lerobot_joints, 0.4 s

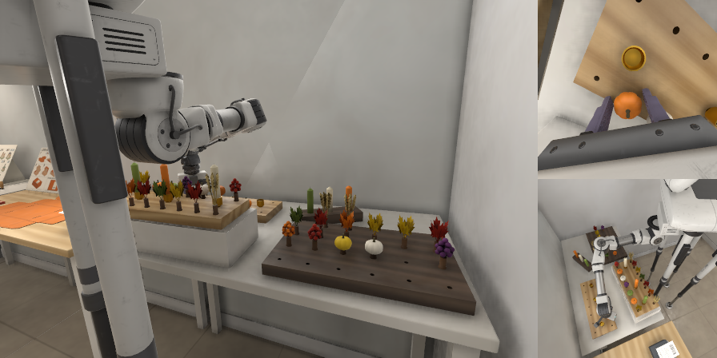R joints -15 96 -109 89 -83 72 33, 538 469 50, 0 -1 -100, 94 -35 0, 52. Torso joints 676. Base. Camera 49 -531 382, 65 72 -23, 73 -68 -5
{"j1.pos": -15.4, "j2.pos": 96.0, "j3.pos": -108.6, "j4.pos": 88.9, "j5.pos": -83.0, "j6.pos": 71.9, "j7.pos": 32.8, "grip.pos": 47, "t1.pos": 675.8, "forward.pos": 0.0, "left.pos": 0.0, "turn_left.pos": 0.0}

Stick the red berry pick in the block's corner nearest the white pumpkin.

{"j1.pos": -14.0, "j2.pos": 99.1, "j3.pos": -105.9, "j4.pos": 90.4, "j5.pos": -80.4, "j6.pos": 74.5, "j7.pos": 32.5, "grip.pos": 47, "t1.pos": 675.9, "forward.pos": 0.0, "left.pos": 0.0, "turn_left.pos": 0.0}
